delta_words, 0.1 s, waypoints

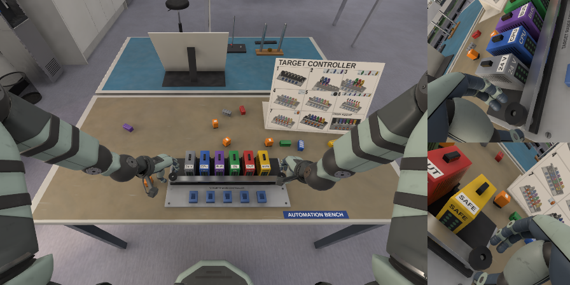R 249 602 317, -5 100 0, 9 1 100, 37, tips 13 14 104, 20 64 105, 5 64 105, -8 34 55. L -154 601 316, 7 100 0, -57 4 -82, 37, tips 13 -14 105, 20 -64 105, 5 -64 105, -8 -34 55. Base. Head 0 53. Camera 1493, 0 80 60, 100 0 0

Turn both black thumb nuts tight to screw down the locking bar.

R away 1 tipaway 1 ccw 11 open 1t500499501i500501500m500500500r500500500 L right 1 away 1 tipnear 1 ccw 11 close 1t501500500i500500500m500500500r500500500 B500500500
